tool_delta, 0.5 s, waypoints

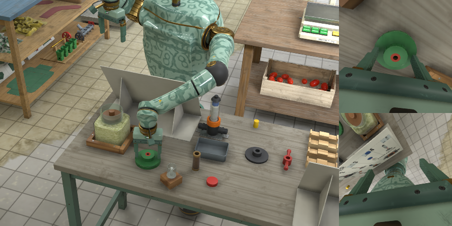R -215 836 1692, 0 100 0, -78 0 62, 110. L -53 1174 1326, 0 100 0, -100 0 6, 78. Base. Camera 2009, 2 59 81, 100 -3 0

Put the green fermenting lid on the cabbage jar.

R500500500 L500500500500500500443 B500500500
